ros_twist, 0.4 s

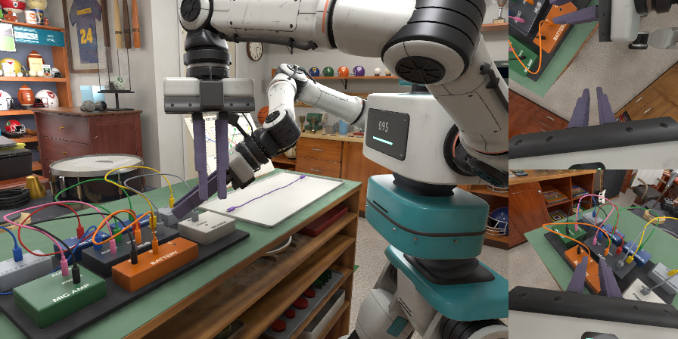R 597 89 141, 79 3 -61, 4 -100 0, 24. L 523 251 226, -2 14 -99, -99 -15 0, 16. Base. Camera 498 752 380, -7 -97 -23, -100 7 1

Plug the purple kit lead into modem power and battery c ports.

right_twist: {linear: {x: -0.019, y: -0.187, z: 0.080}, angular: {x: -0.12, y: 0.62, z: 0.66}}
right_gripper: {position: 0.016}
left_twist: {linear: {x: 0.004, y: -0.037, z: 0.000}, angular: {x: 0.15, y: 0.02, z: -0.02}}
left_gripper: {position: 0.016}
cmd_vel: {linear: {x: 0.000, y: 0.000}, angular: {z: 0.000}}
